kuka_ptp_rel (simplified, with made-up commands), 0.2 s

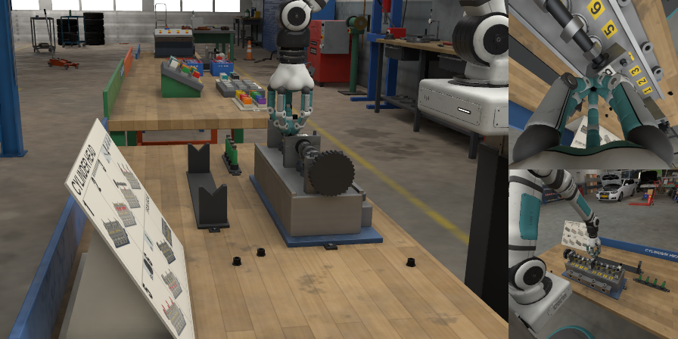R joints 3 19 119 -1 42 -88, 511 -25 194, 0 -1 -100, 8 100 -1, 9, tips 0 -11 145, 11 -3 146, 7 10 146, -8 11 146, -12 -4 145. Torso joints 733. Base. Camera 825 1316 466, -16 -95 -26, -99 17 1

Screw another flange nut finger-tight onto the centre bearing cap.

PTP_REL {A1 0.13, A2 0.02, A3 -0.02, A4 0.67, A5 0.06, A6 22.17}
GRIP(0.0)
